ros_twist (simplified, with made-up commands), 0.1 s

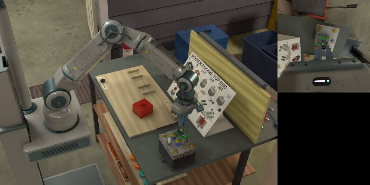R 540 -282 934, -1 0 -100, -96 -29 1, 12. Base. Camera -26 -1170 1926, 29 73 -62, 93 -38 0

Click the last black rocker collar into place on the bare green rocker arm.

twist: {linear: {x: 0.005, y: -0.020, z: -0.113}, angular: {x: 0.01, y: -0.03, z: -0.07}}
gripper: {position: 0.000}
cmd_vel: {linear: {x: 0.000, y: 0.000}, angular: {z: 0.00}}
